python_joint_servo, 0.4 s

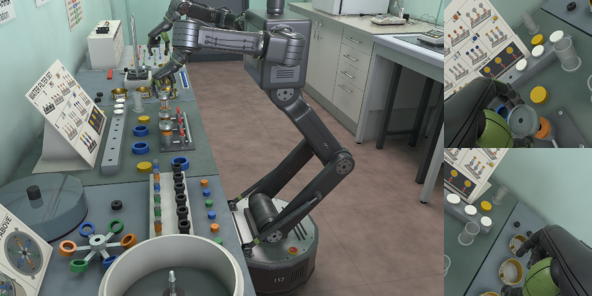R joints 61 80 -44 121 71 -78 39, 440 -354 1015, 0 0 -100, 100 -1 0, 31, tips 15 15 124, 15 79 126, 6 44 74, -10 40 66, -21 39 59. L joints 98 -3 -106 98 59 -82 107, 434 -115 904, 0 1 -100, -100 1 0, 44, tips 15 -17 124, 24 -76 125, 5 -75 125, -10 -43 56, -22 -42 51. Torso joints 388. Base. Camera 456 1321 1409, -16 -87 -47, -98 18 1
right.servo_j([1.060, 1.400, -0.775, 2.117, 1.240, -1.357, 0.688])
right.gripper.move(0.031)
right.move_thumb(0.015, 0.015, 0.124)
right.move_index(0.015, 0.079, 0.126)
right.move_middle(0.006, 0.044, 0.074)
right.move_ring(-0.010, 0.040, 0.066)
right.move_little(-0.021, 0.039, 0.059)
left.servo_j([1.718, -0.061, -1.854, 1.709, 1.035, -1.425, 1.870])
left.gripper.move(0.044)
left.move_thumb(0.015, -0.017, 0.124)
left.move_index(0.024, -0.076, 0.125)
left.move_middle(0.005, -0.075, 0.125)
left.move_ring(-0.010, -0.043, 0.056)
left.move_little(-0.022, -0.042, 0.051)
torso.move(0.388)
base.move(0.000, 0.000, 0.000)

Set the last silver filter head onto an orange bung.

right.servo_j([1.059, 1.401, -0.775, 2.118, 1.240, -1.356, 0.689])
right.move_ring(-0.010, 0.040, 0.065)
left.servo_j([1.682, -0.059, -1.853, 1.705, 1.000, -1.434, 1.869])
left.gripper.move(0.029)
left.move_thumb(0.016, -0.039, 0.119)
left.move_index(0.022, -0.064, 0.123)
left.move_middle(0.005, -0.065, 0.123)
left.move_ring(-0.011, -0.043, 0.056)
left.move_little(-0.021, -0.041, 0.052)
